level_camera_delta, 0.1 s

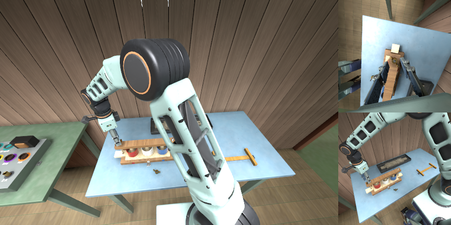R -278 532 380, 0 100 0, -52 0 86, 41. Base. Camera 718, 0 67 74, 100 0 0

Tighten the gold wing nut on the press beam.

R501517500500500500500 B500500500
